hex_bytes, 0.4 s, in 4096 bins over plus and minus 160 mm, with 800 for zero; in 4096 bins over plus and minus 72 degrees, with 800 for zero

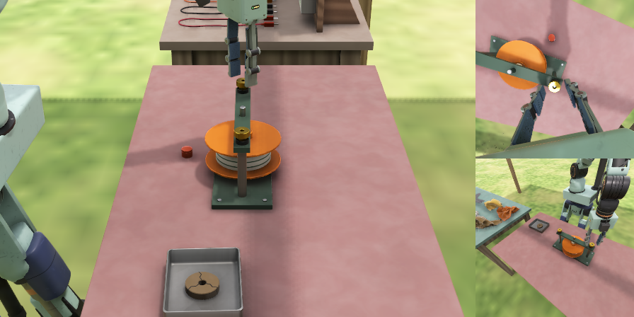R 6 630 1442, 1 100 2, -55 -1 84, 49. Base. Camera 805, 0 50 86, 100 1 0

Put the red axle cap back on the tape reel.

B3C8BB71C8018026D2ABE800800800
